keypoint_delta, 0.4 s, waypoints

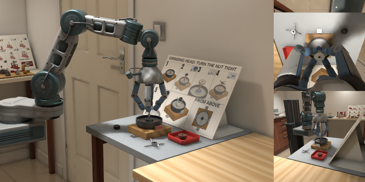R 48 413 1531, -1 100 0, 14 0 99, 31, tips 0 -24 157, 25 0 157, 0 26 157, -25 0 157. Base. Camera 523, 0 22 97, 100 0 0

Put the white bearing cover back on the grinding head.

R500509500502500515498500485t500508496i487500494m500486494r513500494 B500500500
